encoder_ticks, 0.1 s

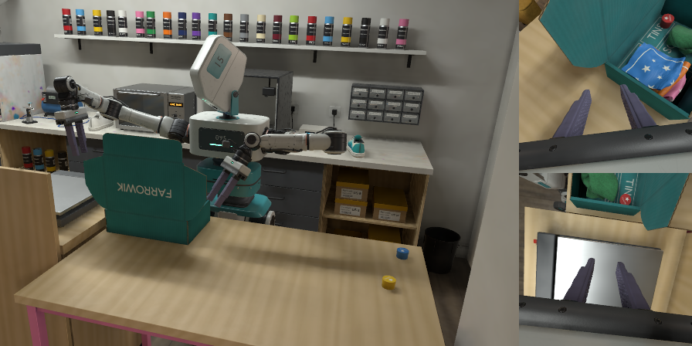R joints 136 68 -111 72 -72 115 -84, 416 -488 282, 0 14 -99, 100 2 0, 40. L joints 111 54 -99 135 -101 59 45, 421 83 162, 44 -40 -80, -68 -73 0, 54. Torso joints 328. Base. Camera 1747 619 747, -91 -25 -32, -28 96 4
3596,2822,784,2871,1233,3362,1092,40,3314,2658,917,3585,903,2717,2560,54,328,0,0,2048

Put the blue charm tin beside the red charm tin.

3596,2822,784,2872,1233,3361,1092,40,3330,2760,901,3595,923,2737,2510,57,328,0,0,2048
